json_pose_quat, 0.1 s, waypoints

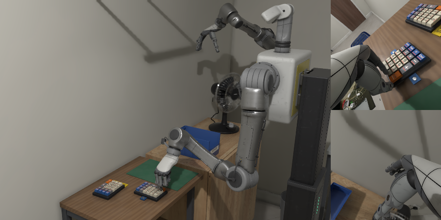R 535 -257 1382, 0 0 -100, 100 -6 0, 104, tips 9 -10 133, 25 112 135, 7 113 135, -11 113 131. L 418 353 846, -1 -11 -99, -7 -99 11, 11, tips 15 -31 134, 16 -70 135, 6 -47 80, -11 -44 71. Base. Camera -365 1536 1647, 52 -80 -30, -83 -55 1
{"right": {"position": [0.535, -0.257, 1.382], "rotation": [0.001, -0.729, -0.684, -0.001], "gripper": 0.104, "thumb": [0.009, -0.010, 0.133], "index": [0.025, 0.112, 0.135], "middle": [0.007, 0.113, 0.135], "ring": [-0.011, 0.113, 0.131]}, "left": {"position": [0.418, 0.353, 0.846], "rotation": [0.054, 0.998, -0.037, -0.001], "gripper": 0.011, "thumb": [0.015, -0.031, 0.134], "index": [0.016, -0.070, 0.135], "middle": [0.006, -0.047, 0.080], "ring": [-0.011, -0.044, 0.071]}, "base": [0.000, 0.000, 0.000]}

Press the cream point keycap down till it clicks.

{"right": {"position": [0.535, -0.256, 1.382], "rotation": [0.000, -0.729, -0.685, -0.001]}, "left": {"position": [0.419, 0.352, 0.843], "rotation": [0.049, 0.998, -0.038, -0.001], "thumb": [0.016, -0.031, 0.134], "index": [0.016, -0.070, 0.136]}}
